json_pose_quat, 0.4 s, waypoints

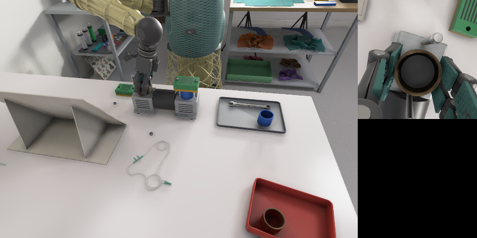R 745 -148 118, -2 -28 -96, -100 7 0, 51. Base. Camera 1402 114 603, -69 -13 -71, -13 99 -5
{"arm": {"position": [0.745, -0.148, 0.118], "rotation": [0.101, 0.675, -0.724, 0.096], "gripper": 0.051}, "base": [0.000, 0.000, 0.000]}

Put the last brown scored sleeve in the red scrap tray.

{"arm": {"position": [0.744, -0.148, 0.158], "rotation": [0.100, 0.675, -0.725, 0.097], "gripper": 0.041}}
